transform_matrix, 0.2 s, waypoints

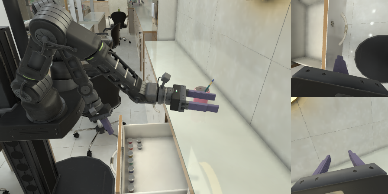R 708 -336 424, 96 -26 -6, -26 -97 0, 68. L 318 -100 127, 37 -9 -93, -91 15 -37, 0. Camera 423 -900 779, 8 87 -50, 100 -9 0
right matrix: 0.061 -0.260 0.964 0.708 -0.014 -0.966 -0.260 -0.336 0.998 0.003 -0.062 0.424; gripper: 0.068
left matrix: -0.172 -0.915 0.365 0.318 -0.985 0.150 -0.088 -0.100 0.026 -0.375 -0.927 0.127; gripper: 0.000

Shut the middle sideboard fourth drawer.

right matrix: 0.059 -0.261 0.963 0.707 -0.015 -0.965 -0.261 -0.337 0.998 0.001 -0.061 0.425; gripper: 0.071
left matrix: -0.172 -0.914 0.366 0.334 -0.985 0.161 -0.063 -0.100 -0.001 -0.372 -0.928 0.112
